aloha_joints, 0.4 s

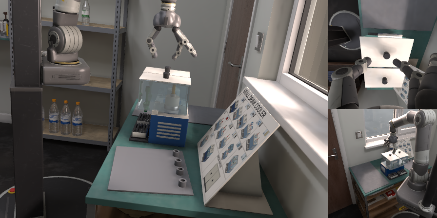R joints 55 4 23 109 -22 77 -28, 440 -245 330, 4 -1 -100, 90 -43 5, 60, tips 0 -43 176, 30 124 158, 0 40 179, -30 124 158. Torso joints 729. Base. Camera -69 -1449 507, 39 87 -31, 92 -37 11
[0.968, 0.061, 0.403, 1.903, -0.391, 1.343, -0.493, 0.39, 0.000, -0.043, 0.176, 0.030, 0.124, 0.158, 0.000, 0.040, 0.179, -0.030, 0.124, 0.158, 0.729, 0.000, 0.000, 0.000]

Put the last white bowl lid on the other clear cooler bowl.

[1.044, -0.168, 0.410, 1.997, -0.349, 1.498, -0.650, 0.72, 0.000, -0.068, 0.176, 0.030, 0.125, 0.157, 0.000, 0.065, 0.179, -0.030, 0.125, 0.157, 0.729, 0.000, 0.000, 0.000]
